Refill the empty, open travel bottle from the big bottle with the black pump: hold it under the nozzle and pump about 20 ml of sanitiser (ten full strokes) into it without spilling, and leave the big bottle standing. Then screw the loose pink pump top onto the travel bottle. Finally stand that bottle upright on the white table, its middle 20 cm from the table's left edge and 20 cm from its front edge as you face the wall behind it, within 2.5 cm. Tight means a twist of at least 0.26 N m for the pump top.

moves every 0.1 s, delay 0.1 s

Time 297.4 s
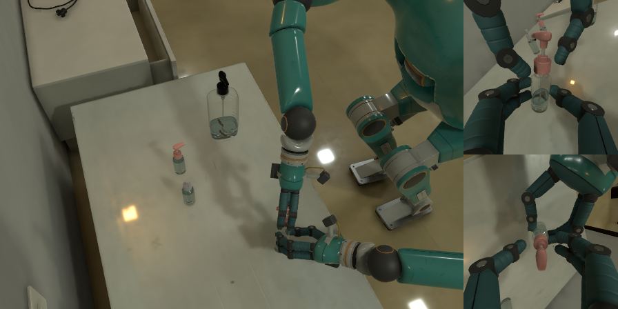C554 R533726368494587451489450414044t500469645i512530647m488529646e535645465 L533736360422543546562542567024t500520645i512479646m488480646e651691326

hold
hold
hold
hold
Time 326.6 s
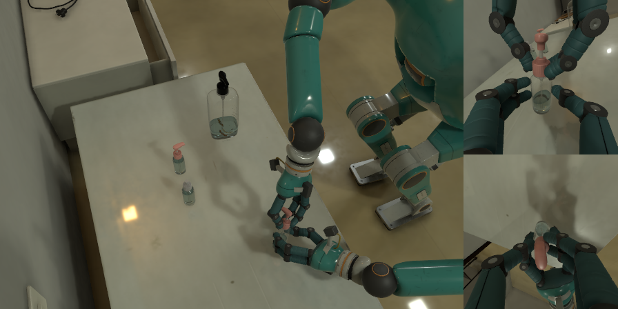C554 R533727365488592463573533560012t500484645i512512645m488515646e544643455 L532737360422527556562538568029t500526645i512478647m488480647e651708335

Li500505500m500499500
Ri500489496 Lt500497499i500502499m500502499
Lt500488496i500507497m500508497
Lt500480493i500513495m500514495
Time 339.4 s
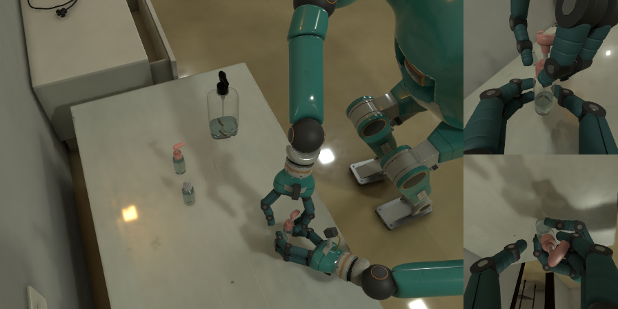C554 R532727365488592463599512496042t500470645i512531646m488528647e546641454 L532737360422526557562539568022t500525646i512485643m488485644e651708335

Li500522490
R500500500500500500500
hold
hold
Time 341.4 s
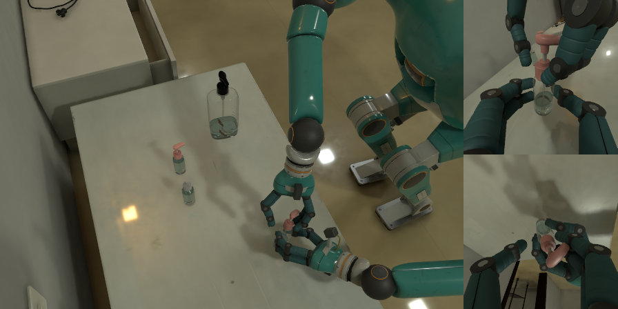C554 R532727365488592463599513501042t500470645i512529646m488528647e545641454 L532737360422526556562539568022t500524646i512485644m488485644e651708335

hold
hold
hold
hold
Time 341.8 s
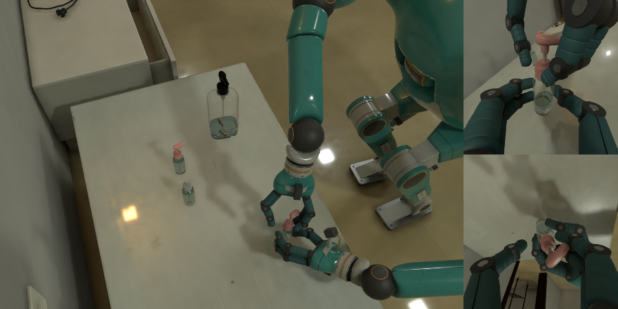C554 R532727365488592463599513501042t500470645i512529646m488528647e545641454 L532737360422526556562539568022t500524646i512485644m488485644e651708335

hold
Lt500468484i500521491m500522490
hold
hold
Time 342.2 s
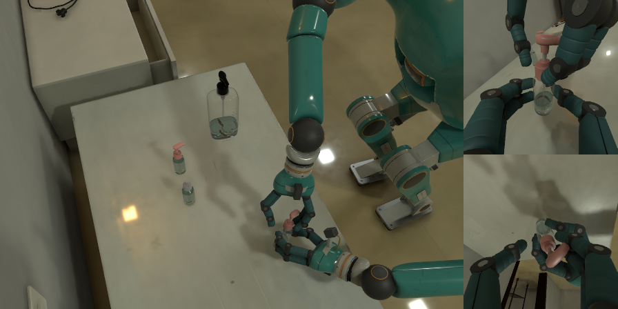C554 R532727365488592463599513501042t500470645i512529646m488528647e545641454 L532737360422526556562539568022t500524646i512484644m488485644e651708335

hold
hold
hold
hold
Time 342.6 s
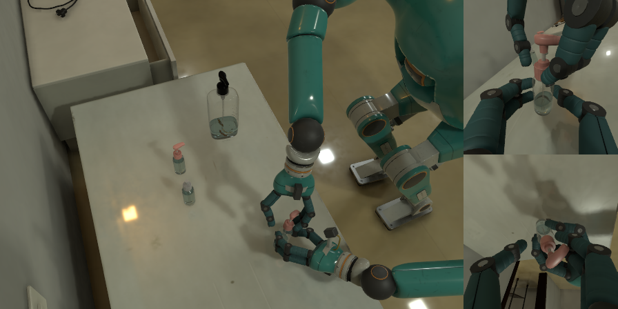C554 R532727365488592463599513501042t500470645i512529646m488528647e545641454 L532737360422526556562539568022t500524646i512484645m488484645e651708335

hold
hold
hold
hold
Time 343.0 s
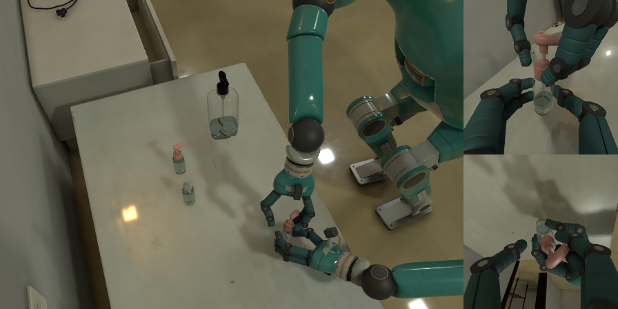C554 R532727365488592463599513501042t500470645i512529646m488528647e545641454 L532737360422526556562539568022t500524645i512484645m488484645e651708335

hold
hold
hold
hold
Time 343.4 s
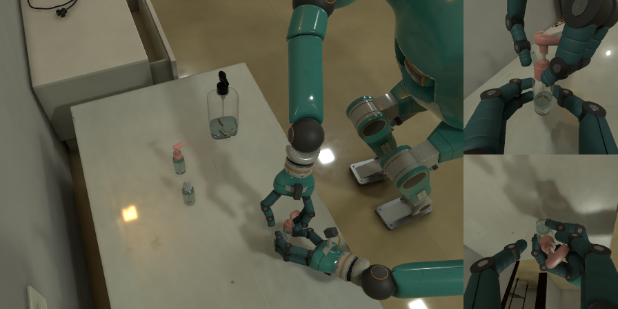C554 R532727365488592463599513501042t500470645i512529646m488528647e545641454 L532737360422526556562539568022t500524645i512484645m488484645e651708335

hold
hold
hold
hold
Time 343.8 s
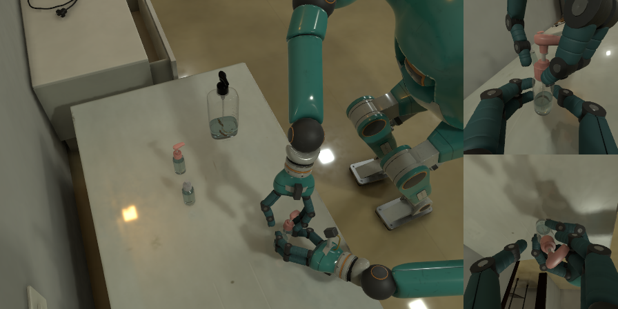C554 R532727365488592463599513501042t500470645i512529646m488528647e545641454 L532737360422526556562539568022t500524645i512484645m488484645e651708335

hold
hold
Lt500468483i500521491m500522491
hold
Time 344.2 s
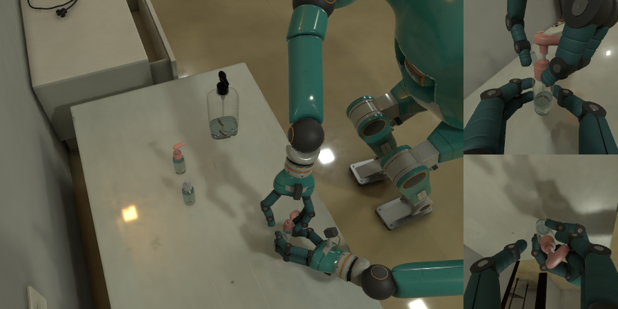C554 R532727365488592463599513501042t500470645i512529646m488528647e545641454 L532737360422526556562539568022t500524645i512484645m488484645e651708335

hold
hold
hold
hold
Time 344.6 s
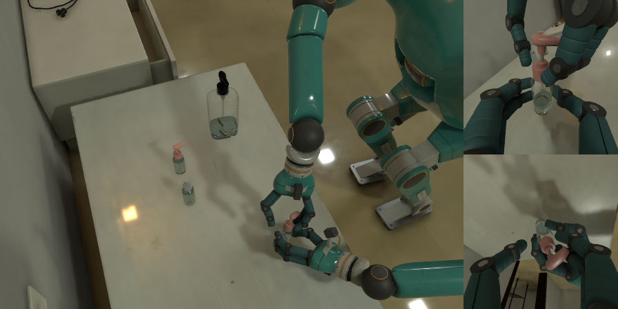C554 R532727365488592463599513501042t500470645i512529646m488528647e545641454 L532737360422526556562539568022t500522645i512483645m488483645e651708335

Lt500470485i500523490m500524489
hold
hold
hold
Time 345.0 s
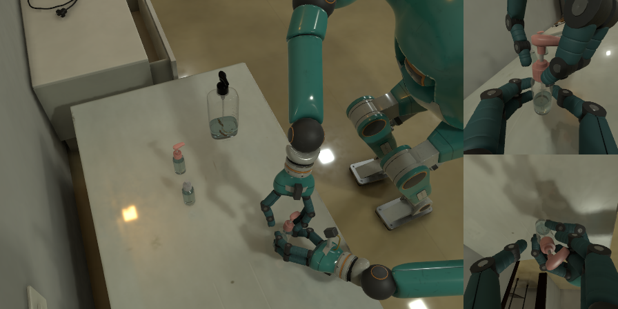C554 R532727365488592463599513501042t500470645i512529646m488528647e545641454 L532737360422526556562539568022t500522645i512483645m488483645e651708335

hold
R502500499501500501500
R503500499502501502500t500504500i500496500m500496500
R505500499504502503500t500512500i500489500m500488500
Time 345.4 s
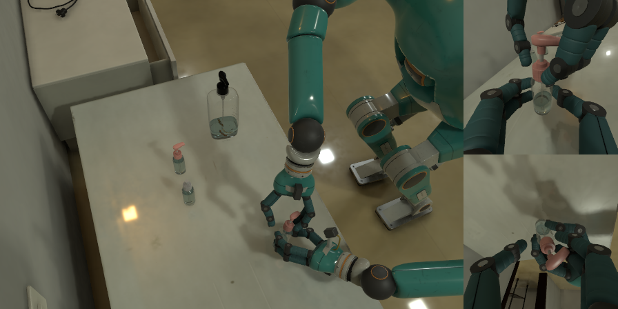C554 R532727365487592464599514501042t500470645i512529646m488528647e546641454 L532737360422526556562539568022t500522645i512483645m488483645e651708335

R506500498505502504500t500512500i500489500m500488500
R506500498504502504500t500511500i500489500m500489500
R504500499503502503500t500505500i500496500m500494500
R502499500502501501500t500501500i500496500
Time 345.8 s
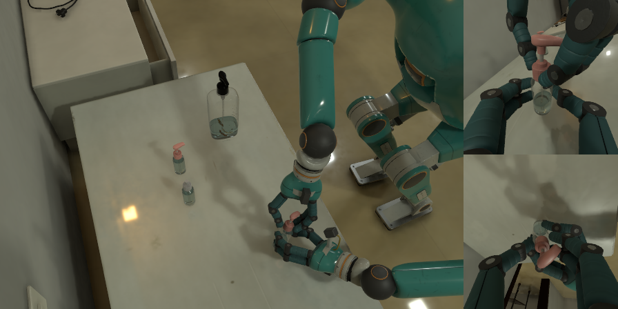C554 R535727364482594470598519500019t500481646i512519646m488517647e550640449 L532737360422526557562539568022t500522645i512483645m488483645e651708335

R501500500t500507498i500497499m500495498
Rt500518492i500488496m500486494
Rt500528485i500482492m500479490
Rt500531481i500480490m500475487
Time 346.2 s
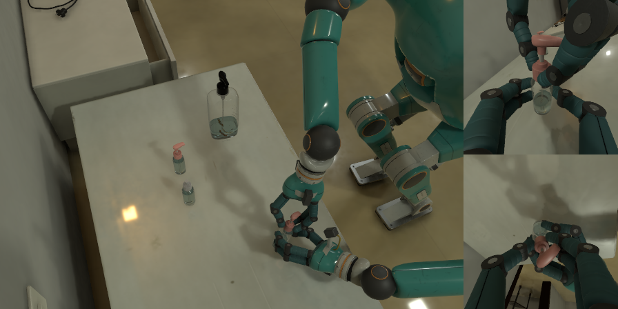C554 R535727364480594472598520499014t500484646i512514646m488516647e552640449 L532737360422526557562539568022t500522645i512483645m488483645e651708335

R501500500500501500500t500531482i500480491m500473487
R501499500499506498500
R500499500497512496500
R500499500496517495500i500481491
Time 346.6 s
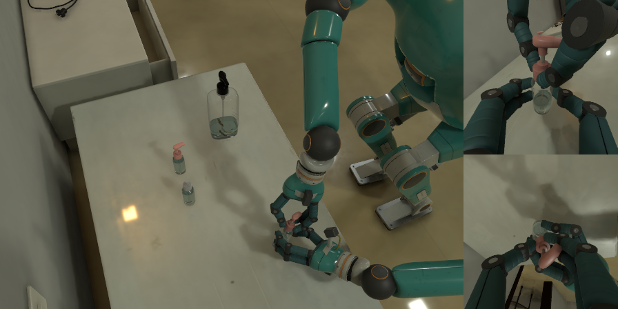C554 R535727364481594472598518493011t500486644i512512645m488516647e552640448 L532737360422526557562539568022t500522645i512484645m488483645e651708335

R500499501496520494500t500527485i500483492m500473487
R500499501496520494500t500528485
R500500500496519494500t500529483i500483491m500471485
R500500500496516495500
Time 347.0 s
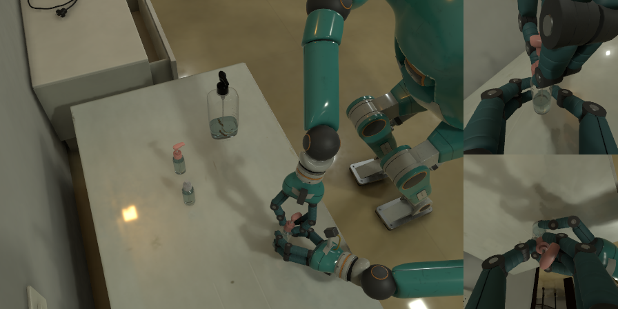C554 R535727365481594472593509465010t500486644i512510645m488517647e553639448 L532737360422526557563539568022t500521644i512483646m488482646e651707335

R500499500497512497500i500484492m500470485 Lm500527488
R500499501499507498500
R500499500t500526484i500495498m500466482
Ri500499500m500465482
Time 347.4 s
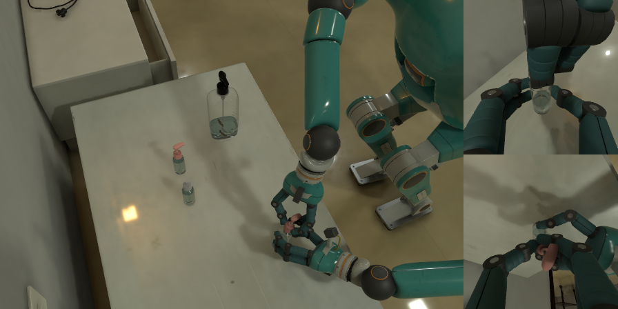C554 R535727365480594472587504451004t500488643i512501640m488519647e553639448 L532737360422526557562539568022t500521644i512482646m488482646e650707335

Ri500501502
hold
hold
hold
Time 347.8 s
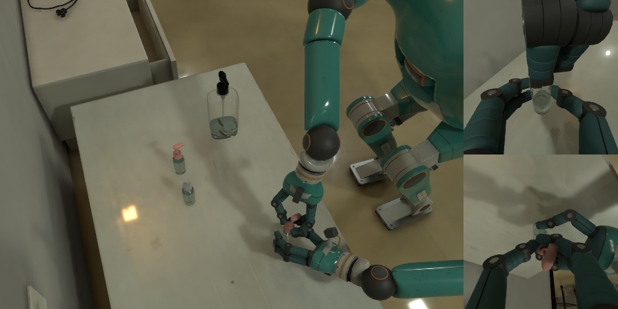C554 R535727365480594472587504451005t500488643i512502641m488519647e553639448 L532737360422526557562538568022t500521644i512482646m488482646e651707335

R500498500
hold
Rt500526485m500464481
R500499499
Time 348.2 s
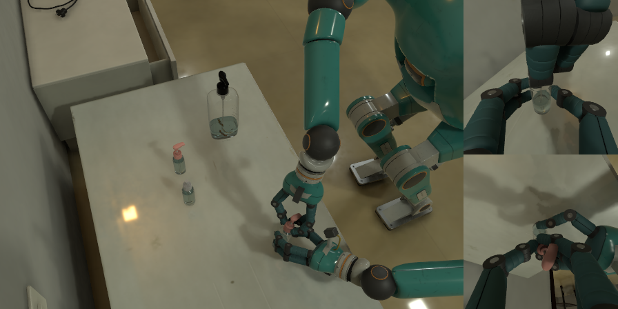C554 R535727365480594472587504451005t500488643i512502642m488519647e553639448 L532737360422526557562538568022t500521644i512482646m488482646e651707335

hold
hold
hold
Ri500501501m500464480 Lt500472487i500524489
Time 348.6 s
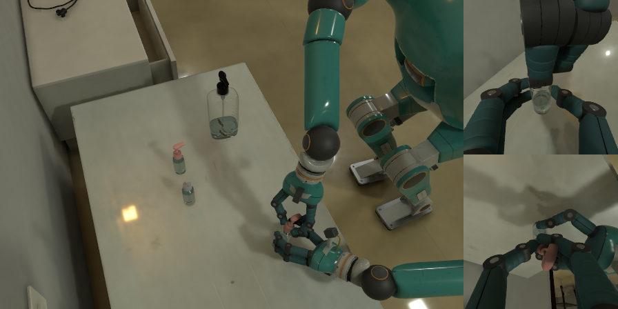C554 R535727364480594472587504451005t500488643i512502642m488519647e553639448 L532737360422526557562538568022t500521644i512482646m488482646e651707335

hold
hold
hold
hold
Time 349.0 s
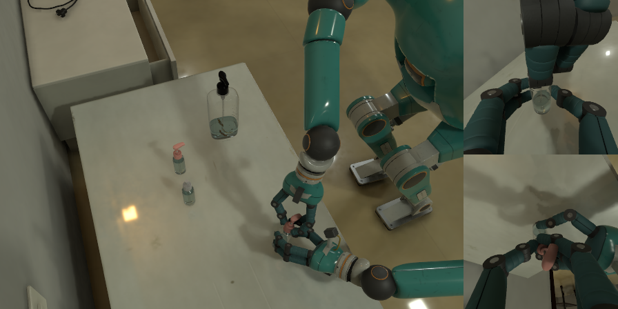C554 R535727364480594472587504451005t500488643i512502642m488519647e553639448 L532737360422526557562538568022t500521644i512482646m488482646e650707335

Rt500525486i500502501m500468484
Rt500513495i500501501m500482493
R500499499t500499500i500499500m500499500
Rt500498500i500501500m500501500
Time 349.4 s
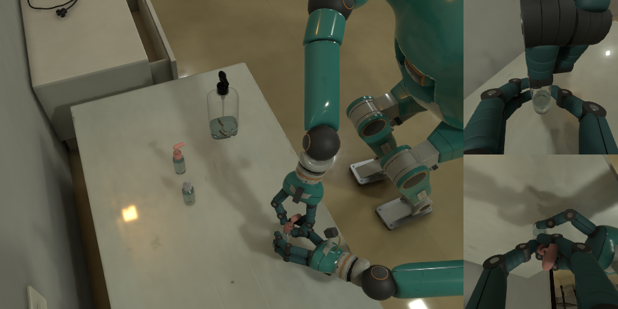C554 R535727364480594472587504451005t500488643i512503642m488519647e553639448 L532737360422526557562538568022t500521644i512482646m488482646e651707335

R500499499500498500500t500498499i500503500m500502499
R500499499502489503500t500497499i500505500m500503499
R499499499504478507500t500491500i500517503m500508499
R499499499506467510500t500484501i500526504m500509499
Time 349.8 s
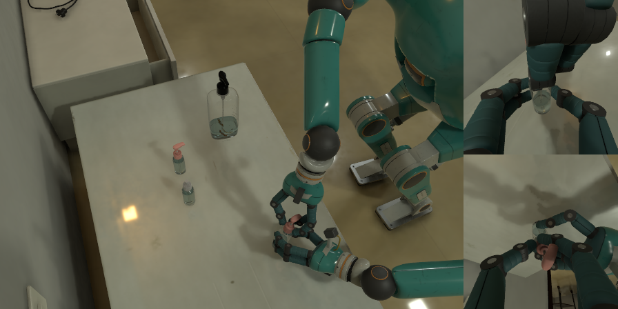C554 R535727364481594472590506458011t500485644i512504641m488522647e553639448 L531737360422526557562538568022t500521644i512482646m488482646e651707335

R500499500508460512500t500488502i500529505m500505500
R500500500510457513500i500525503
R501501500510456513500t500499501i500507501
R501501499509456513500i500497500
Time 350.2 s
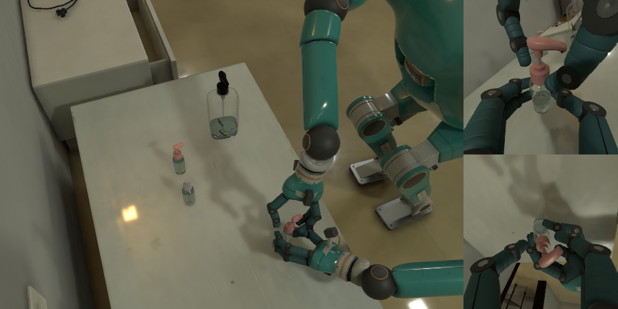C554 R535726364480594471596524513042t500471645i512532646m488529647e551641449 L532737360422526557562538568021t500521644i512483646m488482646e651708335

R500501500509457513500i500493500
R500500500508463511500
R500500499506472509500i500497500
R500500500503484505500
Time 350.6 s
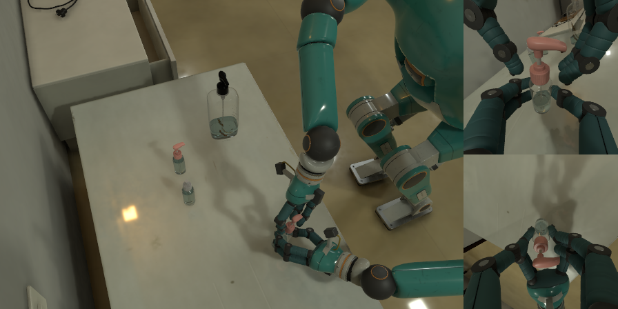C554 R535726363481594472564534569040t500471645i512529646m488528647e550643449 L532737360422526557562539568021t500521644i512483646m488482646e651708335

hold
hold
hold
hold
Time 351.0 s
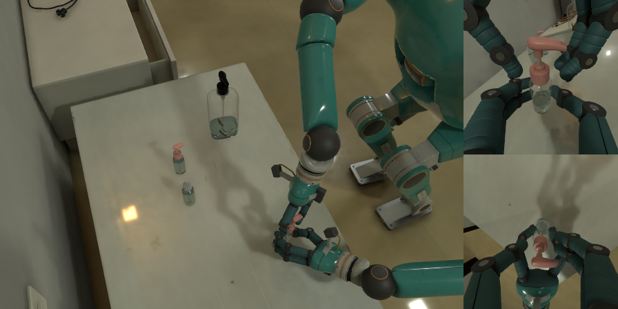C554 R535726363481594471552534578040t500471645i512528646m488528647e549644450 L532737360422526557562539568021t500521644i512483646m488482646e651708335

hold
R499501500
hold
hold
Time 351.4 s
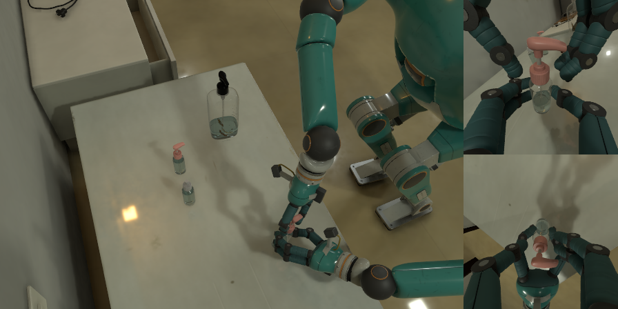C554 R535727363481594471552534578040t500471645i512528646m488528647e549644450 L532737360422526556562539568021t500521644i512483646m488482646e651708335

hold
hold
hold
hold
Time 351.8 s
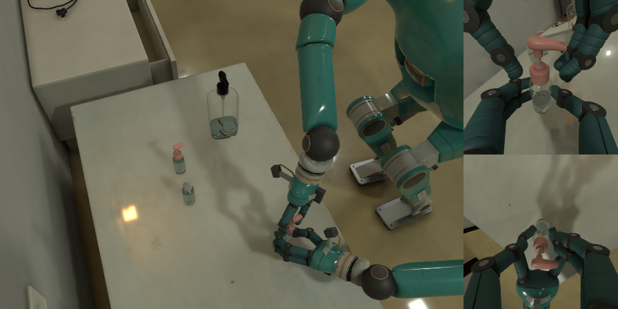C554 R535727363481594471552534578040t500471645i512528646m488528647e549644450 L532737360422526556562539568021t500521644i512483646m488482646e651708335

hold
hold
hold
Lt500473488i500524488m500528487
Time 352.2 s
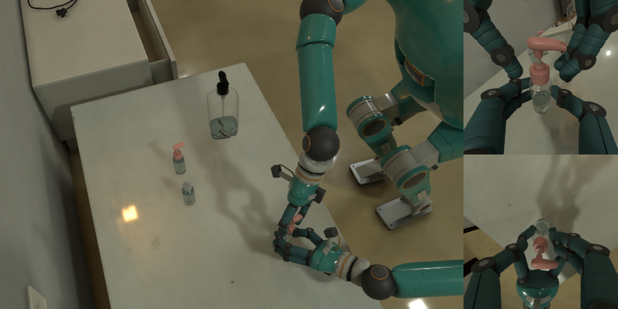C554 R535727363481594471552534578040t500471645i512528646m488528647e549644450 L532737360422526556562539568021t500521644i512483646m488482646e651708335

hold
R501500500501500501500
R501500499502501501500
R502500498504501502500
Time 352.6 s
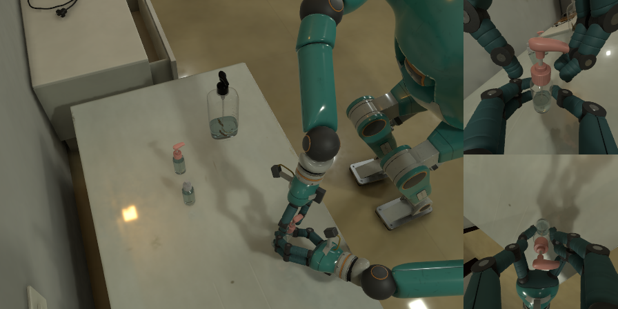C554 R535727363480594472552534578040t500471645i512528646m488528647e550644449 L532737360422526556562539568021t500522644i512484645m488483646e651708335

R503501496506502503500 Lt500471487i500522490m500526488
R503501496506503504500t500505500i500495500m500494500
R502501497505502503500
R501500498503501502500t500505500i500495500
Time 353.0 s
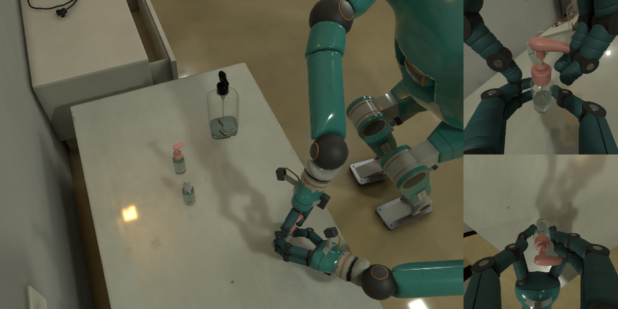C554 R536727362476595480553531579038t500472645i512527646m488527647e555646445 L532737360422526557562539568022t500522644i512484645m488483646e651708335

Rt500505500i500495500m500494500
Ri500495500
Rt500506498i500495499m500494498
Rt500502500i500498500m500497500
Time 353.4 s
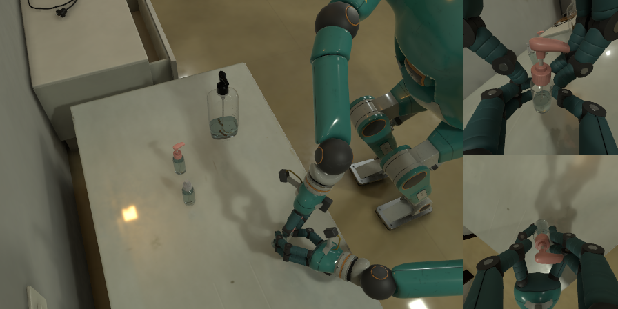C554 R536727362474595482554529579024t500479645i512520646m488520647e557647443 L532737360422526556562539568022t500522644i512484645m488483646e651708335

Rt500504500i500496500m500495500
hold
Rt500504500i500496500m500495500
Rt500499500i500501500m500495500
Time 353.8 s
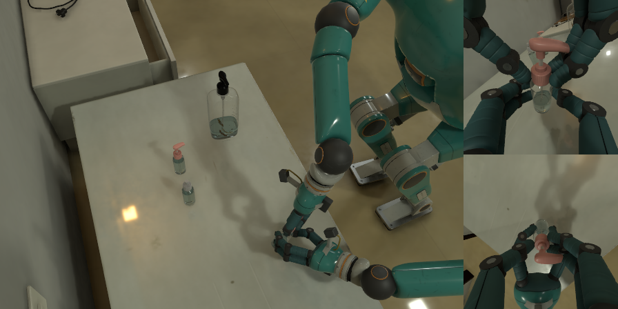C554 R536727362474595482554529579017t500482645i512518647m488516647e557647443 L532737360422526556562539568022t500522644i512484645m488483646e651708335

Rt500499500i500501500m500498500
Rt500512495i500490496m500491496
Rt500523489i500482493m500483492
Rt500520491i500484494m500485493
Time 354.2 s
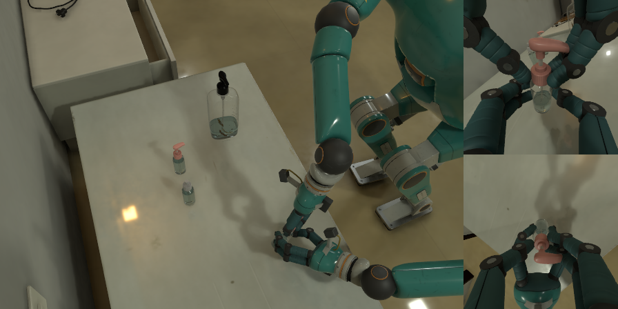C554 R536727362474595482554529579013t500484645i512516646m488513646e557647443 L532737360422526557562539568022t500522644i512484645m488483646e651708335

Rt500521490i500482493m500484493
hold
hold
Rt500521490i500481493m500484493
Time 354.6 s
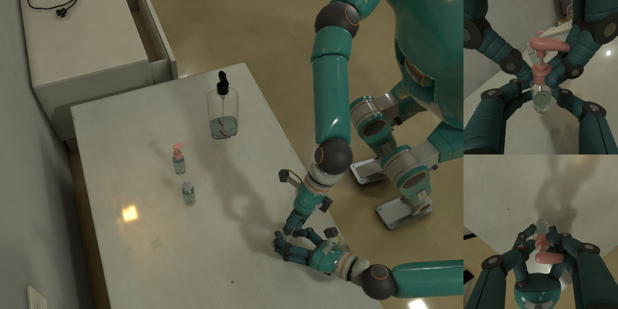C554 R536727362474595482554529579011t500485644i512516646m488512646e557647443 L532737360422526556562539568022t500522644i512484645m488483646e651708335

hold
Rt500522489i500480492m500483492 L500501500
Rm500482492
Rt500523488i500479491
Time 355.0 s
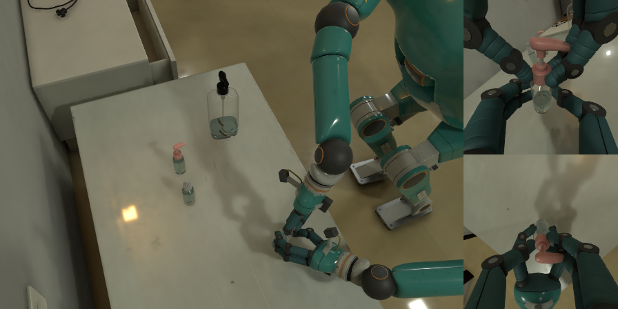C554 R536727362474595483554529579011t500485644i512516646m488512646e557648443 L532737360422526556562539568022t500522644i512484645m488483646e651708335

Rt500524488
Rt500524487i500478490m500481491
Rt500525487
Rt500525486
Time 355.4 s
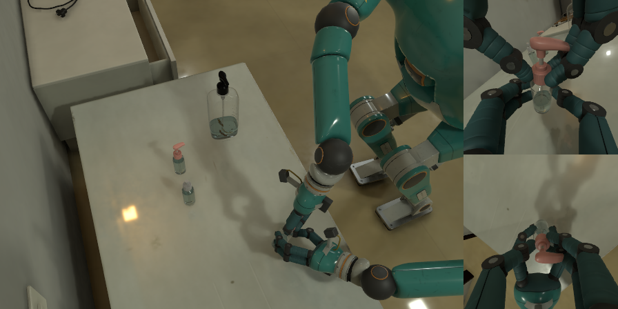C554 R536727362474595482554529579011t500486644i512516646m488512646e557648443 L532737360422526556562539568022t500522644i512484645m488483646e651708335

Rt500526486i500477489m500480490
Rt500526485i500476489
Rt500527485m500479490
hold
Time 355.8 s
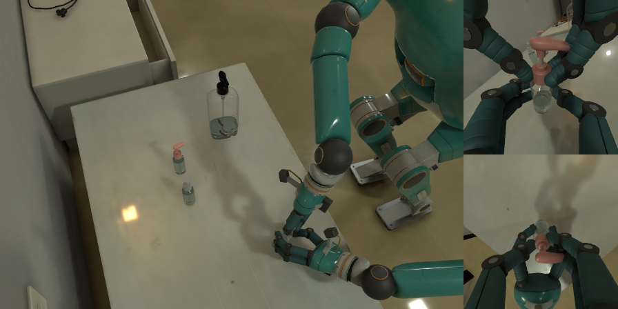C554 R536727362474595482554529579011t500486644i512516646m488511646e557648443 L532737360422526556562539568022t500522644i512484645m488483646e651708335

Rt500528484i500475488m500478489
hold
hold
hold
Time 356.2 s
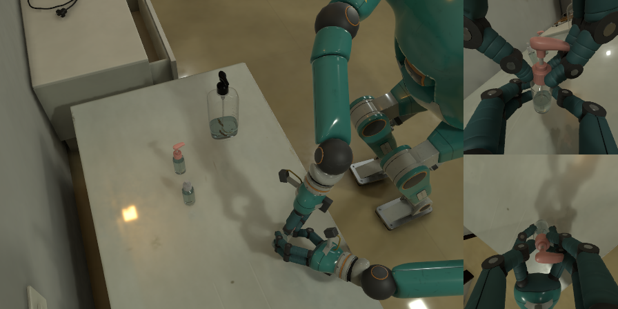C554 R536727362474595482554529579011t500486644i512516646m488511646e557648443 L532737360422526556562539568022t500522644i512484645m488483646e651708335

hold
hold
hold
hold
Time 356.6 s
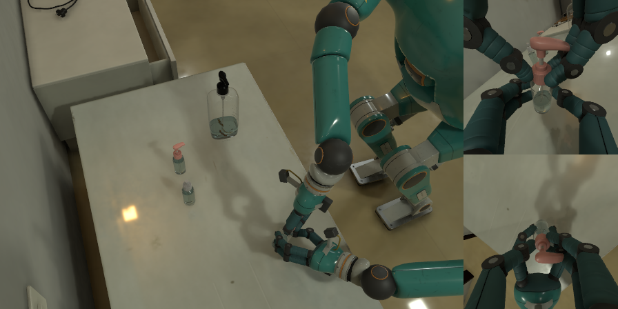C554 R536727362474595482554529579011t500486644i512516646m488511646e557648443 L532737360422526556562539568022t500522644i512484645m488483646e651708335

hold
hold
hold
hold
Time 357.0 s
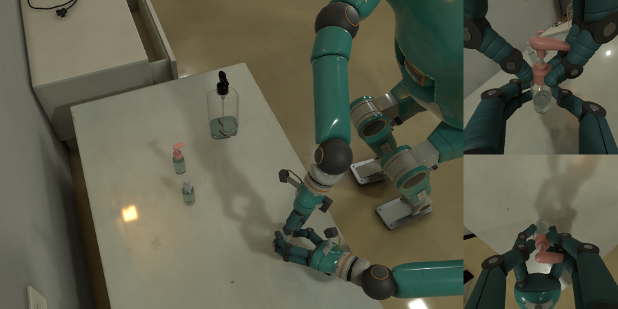C554 R536727362474595482554529579011t500486644i512516646m488511646e557648443 L532737360422526556562539568022t500522644i512484645m488483646e651708335

hold
hold
hold
hold
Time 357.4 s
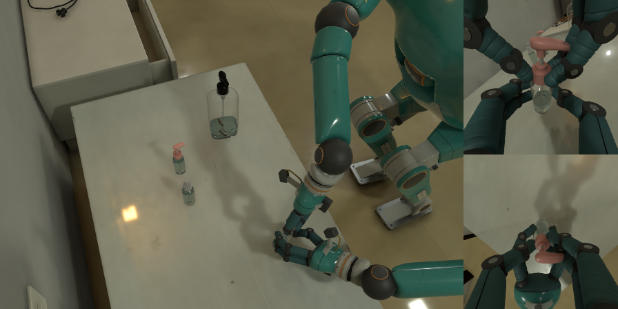C554 R536727362474595482554529579011t500486644i512516646m488511646e557648443 L532737360422526556562539568022t500522644i512484645m488483646e651708335

Lt500471486i500521491m500527487
Ri500474487
hold
hold
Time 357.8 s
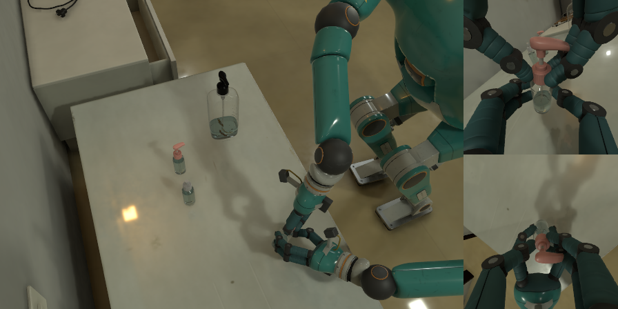C554 R536727362474595483554529579011t500486644i512516646m488511646e557648443 L532737360422526556562539568022t500522644i512484645m488483646e651708335

hold
hold
hold
hold
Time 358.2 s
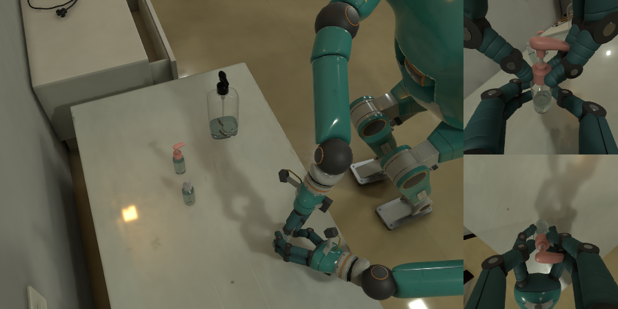C554 R536727362474595482554529579011t500486644i512516646m488511646e557648443 L532737360422526556562539568022t500522644i512484645m488483646e651708335

hold
hold
hold
hold
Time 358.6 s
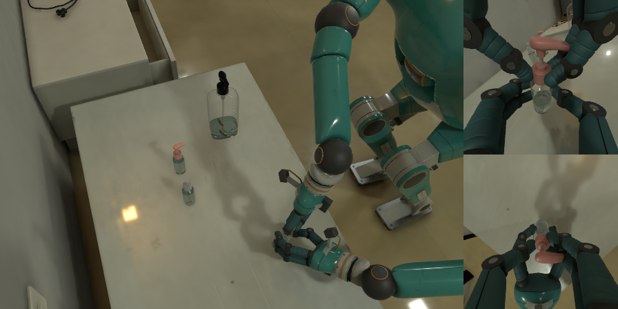C554 R536727362474595482554529579011t500486644i512516646m488511646e557648443 L532737360422526556562539568022t500522644i512484645m488483646e651708335

hold
hold
hold
hold
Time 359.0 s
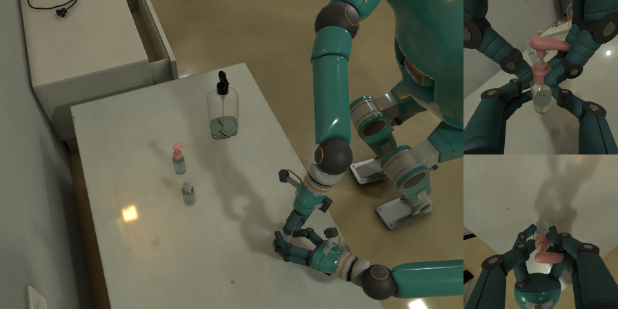C554 R536727362474595482554529579011t500486644i512516646m488511646e557648443 L532737360422526556562539568022t500522644i512484645m488483646e651708335

hold
hold
hold
hold
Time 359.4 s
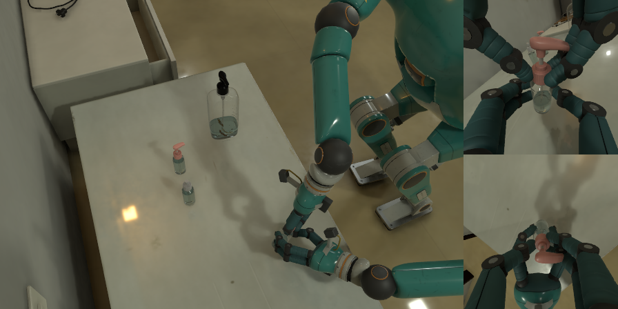C554 R536727362474595482554529579011t500486644i512516646m488511646e557648443 L532737360422526556562539568022t500522644i512484645m488483646e651708335

hold
hold
hold
Rm500479490
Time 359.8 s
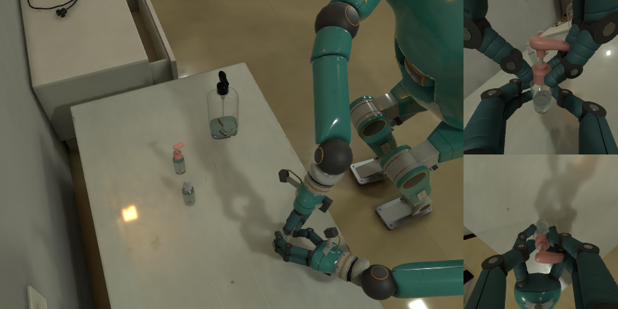C554 R536727362474595482554529579011t500486644i512516646m488511646e557648443 L532737360422526556562539568022t500522644i512484645m488483646e651708335

hold
hold
hold
hold
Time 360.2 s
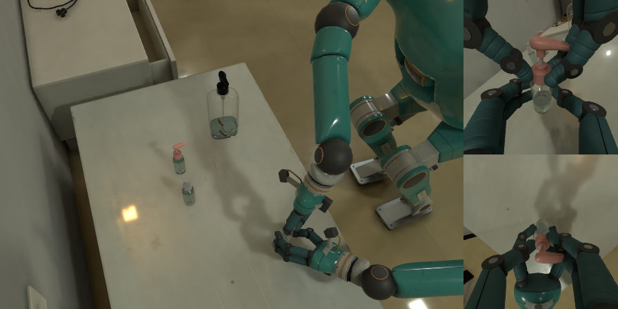C554 R536727362474595482554529579011t500486644i512516646m488511646e557648443 L532737360422526556562539568022t500522644i512484645m488483646e651708335

Lt500482493i500513495m500517493
L501500499t500497499i500502499m500503499
L501500499502500501500t500501500i500499500m500499500
L501501499503501502500t500502500i500498500m500498500
